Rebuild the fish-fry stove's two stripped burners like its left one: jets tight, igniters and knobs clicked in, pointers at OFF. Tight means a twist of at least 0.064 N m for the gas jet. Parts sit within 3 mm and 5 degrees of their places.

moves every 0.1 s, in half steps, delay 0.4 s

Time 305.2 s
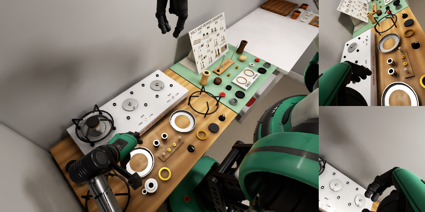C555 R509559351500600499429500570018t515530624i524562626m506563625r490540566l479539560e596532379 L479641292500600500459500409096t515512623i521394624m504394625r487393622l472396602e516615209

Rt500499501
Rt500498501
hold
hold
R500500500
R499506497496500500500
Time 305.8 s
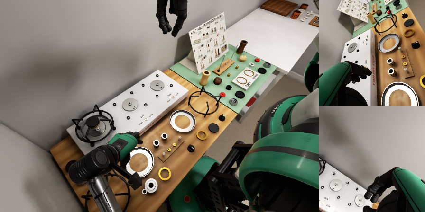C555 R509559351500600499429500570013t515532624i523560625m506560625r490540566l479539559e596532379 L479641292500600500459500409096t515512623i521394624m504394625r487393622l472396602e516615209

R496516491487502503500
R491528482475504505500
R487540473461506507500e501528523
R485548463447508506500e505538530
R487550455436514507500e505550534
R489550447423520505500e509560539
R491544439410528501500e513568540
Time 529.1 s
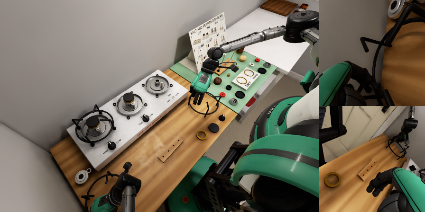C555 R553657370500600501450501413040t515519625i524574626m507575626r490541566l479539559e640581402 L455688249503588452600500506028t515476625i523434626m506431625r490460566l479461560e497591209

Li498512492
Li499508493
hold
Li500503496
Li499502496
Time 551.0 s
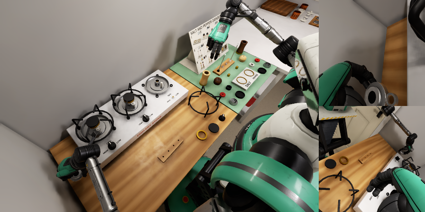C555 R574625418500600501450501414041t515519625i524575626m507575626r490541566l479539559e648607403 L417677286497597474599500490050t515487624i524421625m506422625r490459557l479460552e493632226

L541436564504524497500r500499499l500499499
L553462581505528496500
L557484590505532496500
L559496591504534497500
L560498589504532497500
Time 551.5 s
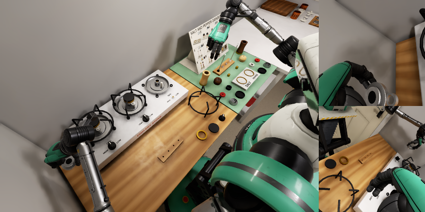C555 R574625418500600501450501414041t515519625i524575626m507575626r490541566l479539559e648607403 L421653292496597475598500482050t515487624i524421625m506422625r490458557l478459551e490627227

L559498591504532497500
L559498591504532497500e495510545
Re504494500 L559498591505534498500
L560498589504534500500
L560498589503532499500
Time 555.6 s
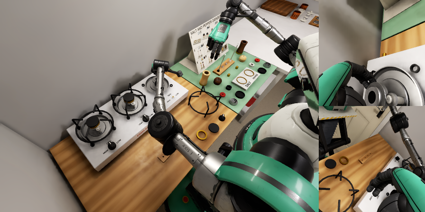C555 R574625418500600501450501414041t515519625i524575626m507575626r490541566l479539559e648606403 L501671417475597504483500401054t515489624i524420625m506421625r490457556l478458551e508621308

Lt500501500i500498500m500498500
Lt500502500i500498500m500498500
Lt500505500i500494500m500493500r500501501l500501501
Lt500506500i500493500m500493500r500503503
Lt500504500i500495500m500494500r500502506l501502505
L501494498t500501500l501501504
L502474496498502499500
L507454490499504497500r500500502l500500505
L529454465497510496500r500500502
L550470438496518495500r500500502
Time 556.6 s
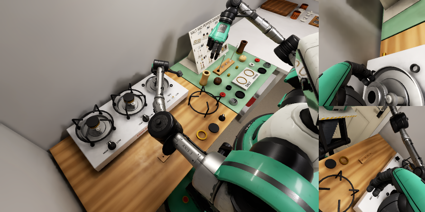C555 R574625418500600501450501414041t515519625i524575626m507575626r490541566l479539559e648606403 L501671417475597504483500401067t515495624i524413625m506413625r490460560l478460554e509621308

L561496421494522495500r500500502
L565520417493522492500r500500502e463530440
L567530418491524491500r500500502
L567532418491524491500
L567532418493524492500
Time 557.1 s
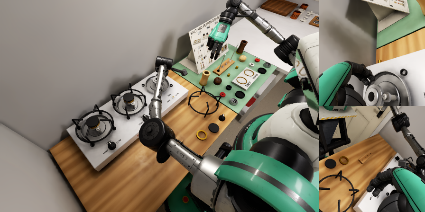C555 R574625418500600500450501414041t515519625i524575626m507575626r490541566l479539559e648606403 L510662406479598504471498404067t515494624i524413625m506412625r490460564l478460559e500623298

L567534418493524492500
L567534418493524492500
L567534418494524490500
L567532418496524491500e493518453
L567532418496524491500e493514456
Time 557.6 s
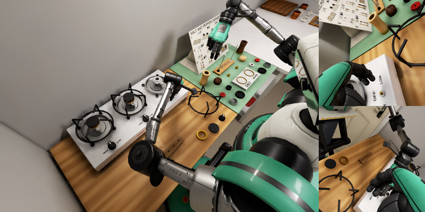C555 R574625418500600500450500414041t515519625i524575626m507575626r490541566l479539559e648606403 L528670384486599503451495413067t515494624i524413625m506412625r490460566l478460560e494631283

L569532419496526491500
L569532419496526491500
L566532419496524491500
L563532422497522492500
L555526434498520495500
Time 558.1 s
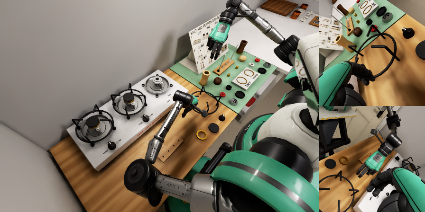C555 R574625418500600500450501414041t515519625i524575626m507575626r490541566l479539559e648606403 L546679361493600502432497427067t515494624i524413625m506412625r490460566l478460560e492637270

L542518450498516495500
L521510473
hold
hold
hold
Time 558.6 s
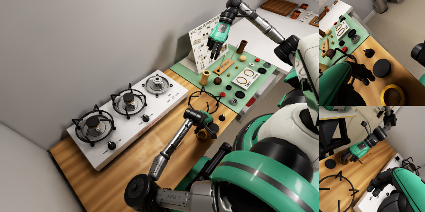C555 R574625418500600501450501414041t515519625i524575626m507575626r490541566l479539559e648606403 L561686344499600501420500441067t515494624i524413625m506412625r490460566l478460560e493641262

hold
L499516502
L499532502
L500540500
L500540500
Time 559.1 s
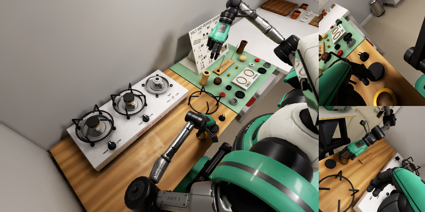C555 R574625418500600501450501414041t515519625i524575626m507575626r490541566l479539559e648606403 L563687341500600501419501442067t515494624i524413625m506412625r490460566l478460560e493641260

L501534498
L500524500
L500512500
hold
hold
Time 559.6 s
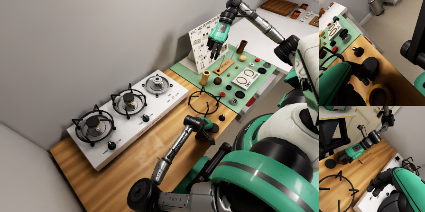C555 R574625418500600501450501414041t515519625i524575626m507575626r490541566l479539559e648606403 L562697342500600500419500442067t515494624i524413625m506412625r490460566l478460560e495644259

Lt500495500i500505500m500505500
hold
Li500505500
Lt500496500i500505500m500505500
L500500500t500496500i500505500m500505500
Lt500496500i500505500m500505500
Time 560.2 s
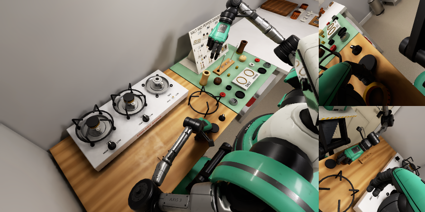C555 R574625418500600501450501414041t515519625i524575626m507575626r490541566l479539559e648606403 L562698342500600501419501442063t515493624i524415625m506414625r490460566l478460560e496644259

Lt500496500i500499500m500505500
Lt501500500i500501500m501500500
Lt501492499i499504499m500503499r500500499l501500499
Lt501484498i499508499m500506498r500500497l501500497
Lt501478497i499510499m499510498
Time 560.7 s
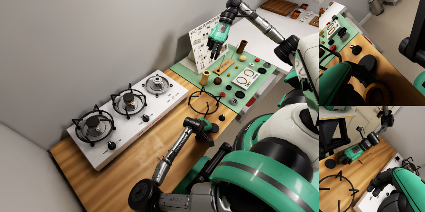C555 R574625418500600501450501414041t515519625i524575626m507575626r490541566l479539559e648606403 L563698342500600501419500442053t515489624i524421625m506420625r490460566l478460560e496644259

Lr500500497
Lt501479497i499511499m500510498r500500497l501500498
Lt501479497m500510498l501500498
Lr500500497l500500498
Lr500500497l500500498
hold
Lr500499497l500499498
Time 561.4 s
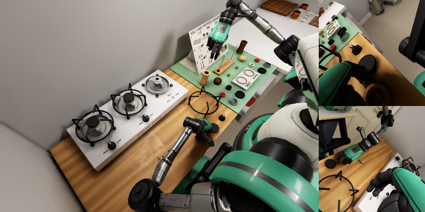C555 R574625418500600501450501414041t515519625i524575626m507575626r490541566l479539559e648606403 L562698342500600501419500442050t515487624i524422625m506422625r490460562l479460556e496644259

L500486500
L498462504
L489436512500496500500r500499499l500499498
L476420528500488500500
L463426546500482500500
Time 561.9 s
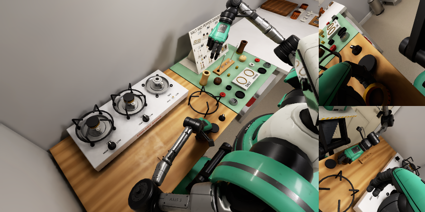C555 R574625418500600501450501414041t515519625i524575626m507575626r490541566l479539559e648606403 L563697342500600501419500442050t515487624i524422625m506422625r490459558l478459553e495644259

L451440560500476500500r499499499
L442456569498472499500e492478534
L436468575500470500500e495480536
L438474576500470500500e499484538
L436474575500470500500
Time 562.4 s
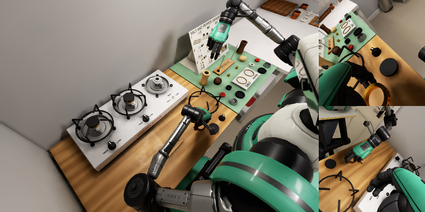C555 R574625418500600501450501414041t515519625i524575626m507575626r490541566l479539559e648606403 L556681349500600501425501434050t515487624i524422625m506422625r490458557l478459551e493640263

L436474575501470503500
L438474576501468503500
L438474576502468501500
L435472577502470501500
L436474575502470501500
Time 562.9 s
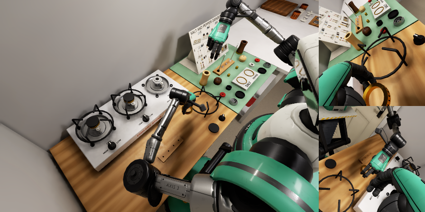C555 R574625418500600501450501414041t515519625i524575626m507575626r490541566l479539559e648606403 L539673370501600500446500416050t515487624i524422625m506422625r490458556l478458551e492635273

L436474575502468501500
L436474575501468503500
L438474576501470503500
L437476578504470502500
L435480577504468502500e531458561
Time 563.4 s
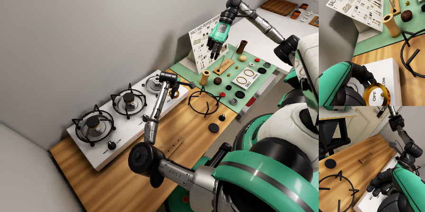C555 R574625418500600501450501414041t515519625i524575626m507575626r490541566l479539559e648606403 L522666391501600500473500404050t515487624i524422625m506422625r490458556l478458551e494631285

L443492567501472503500
L457508552501480503500
L475514530504488502500
L489508512503494504500
hold
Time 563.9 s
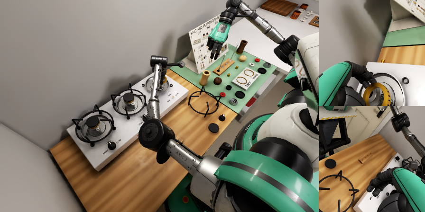C555 R574625418500600501450501414041t515519625i524575626m507575626r490541566l479539559e648606403 L504660413501600499503499400050t514487624i524422625m506422625r490458556l478458551e504619305

hold
hold
L500504500501500498500
L499510502e499496502
L499514502501500498500e499494502
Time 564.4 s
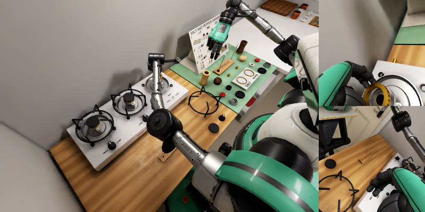C555 R574625418500600501450501414041t515519625i524575626m507575626r490541566l479539559e648606403 L501662417500600500509500400050t514487624i524422625m506422625r490458556l478458551e508618309

L500516500e500498500
L500516500
L501514498
L501508498
hold
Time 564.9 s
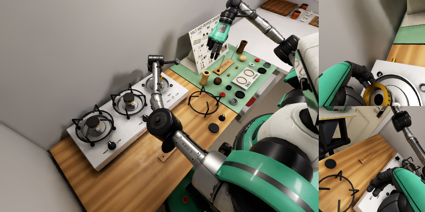C555 R574625418500600501450501414041t515519625i524575626m507575626r490541566l479539559e648606403 L501665418501600501509500400050t514487624i524422625m506422625r490458556l478458551e508617309

hold
Lt500489499i500506499m500505499
L500500500t500501500i500501500m500501500
Li500499500m500499500
Lt500501500i500498500m500498500
Lt500501500i500497500m500497500
Lt500502500i500497500m500497500
Lt500507500i500492500m500493500r500500503l500501503
Lt501505500r500501504
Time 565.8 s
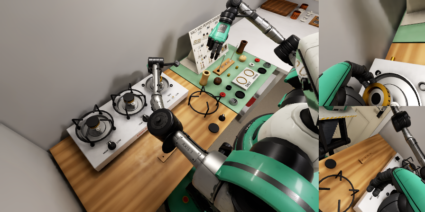C555 R574625418500600501450501414041t515519625i524575626m507575626r490541566l479539559e648606403 L500667417501600501509501400055t514490624i524420625m506420625r490458556l478458551e508618309

Lt501503500i500495500m500495500r500502507l501502506
hold
L504488497500502500500m500498500r500500504l500500503
L509468491500504500500r500500502l500500502
L528462476500512500500r500500502l500500502
L556474452500524500500r500500502
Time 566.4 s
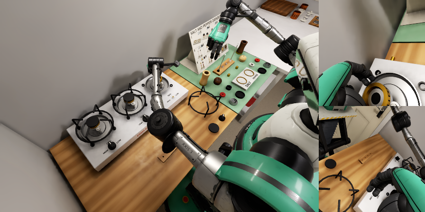C555 R574625418500600501450501414041t515519625i524575626m507575626r490541566l479539559e648606403 L501668417501600501509501400067t515495624i524412625m506413625r490460562l478461556e508618309

L578492437498534499500r500500502
L582506432498536499500l501500501e467526451
L584512433498536499500e472522454
L585514431498538499500
L585514431498538499500
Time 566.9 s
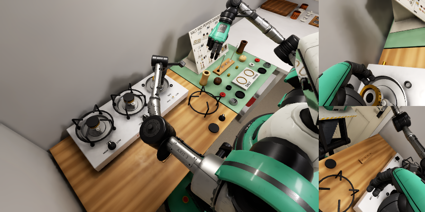C555 R574625418500600500450501414041t515519625i524575626m507575626r490541566l479539559e648606403 L512661409500600501493501400068t515495624i524412625m506411625r490459566l478461559e500621300

L584512433498538499500
L584512433498536499500
L585514431498536499500
L584514433498538499500e496512482
L586514434498538499500
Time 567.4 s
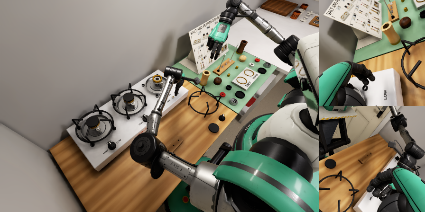C555 R574625418500600500450501414041t515519625i524575626m507575626r490541566l479539559e648606403 L532664392500600501463501407068t515495624i524412625m506411625r490460566l479461560e495626291

L586512434498536499500
L585512431498536499500
L584516433498536499500
L583520435500536500500
L576534440500534500500
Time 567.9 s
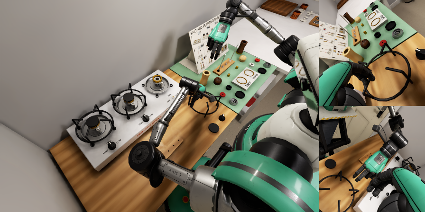C555 R574625418500600500450501414041t515519625i524575626m507575626r490541566l479539559e648606403 L557668372500600501431500427068t515495624i524412625m506411625r490460566l479461560e495631285

L565554448498530499500
L547566461499520497500
L524564479501510498500e512520490
L508548493500504500500
L501522498
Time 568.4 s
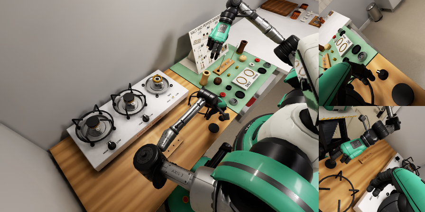C555 R574625418500600501450501414041t515519625i524575626m507575626r490541566l479539559e648606403 L578677355499600500412500453068t515495624i524412625m506411625r490460566l479461560e499637285

hold
hold
hold
hold
hold
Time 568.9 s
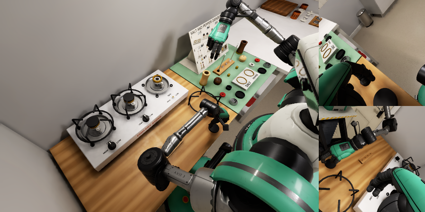C555 R574625418500600501450501414041t515519625i524575626m507575626r490541566l479539559e648606403 L581687352500600500410500457068t515495624i524412625m506411625r490460566l479461560e500641283

L499498502
hold
L500498500
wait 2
L500516500
L500534500
L500542500
L501540498
L501532498
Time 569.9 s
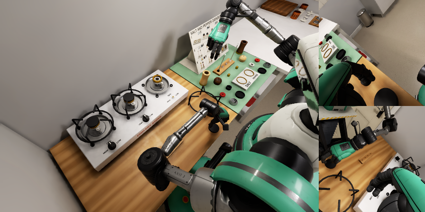C555 R574625418500600501450501414041t515519625i524575626m507575626r490541566l479539559e648606403 L581688353500600500410500457068t515495624i524412625m506411625r490460566l479461560e501641283

L500524500
hold
L501504498
hold
hold
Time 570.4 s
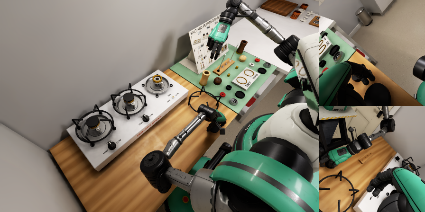C555 R574625418500600501450501414041t515519625i524575626m507575626r490541566l479539559e648606403 L581697353500600500410500457068t515495624i524412625m506411625r490460566l479461560e503644282

Lt500497500i500503500m500503500
Lt500495500i500505500m500505500
Lt500495500
Lt500495500i500505500m500505500
Lt500495500i500505500m500505500
Li500505500m500505500
Lt500501500i500501500m500505500
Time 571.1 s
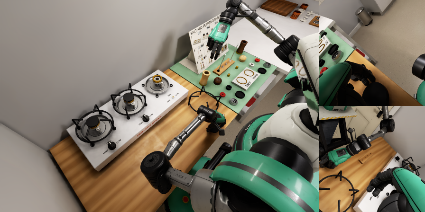C555 R574625418500600501450501414041t515519625i524575626m507575626r490541566l479539559e648606403 L581698352500600500410500457061t515492624i524416625m506415625r490460566l479461560e503644282

Lt500496500i500502500m500502500
Lt500487499i499505499m500505499r500500497l500500498
Lt501479497i499509499m500507498
Lt501478497i499509499m500508498l501500497
Lt501478497i499511499m500510498r500500497l501499497
L499498502m500511498
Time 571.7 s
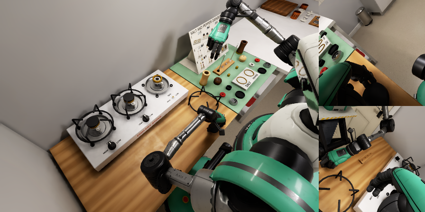C555 R574625418500600501450501414041t515519625i524575626m507575626r490541566l479539559e648606403 L581698353500600500410500457053t515488624i524420625m506420625r490460566l479461559e503644282

Lr500500497l500500498
Lr500500497l500500498
hold
Lr500499497l500499498
hold
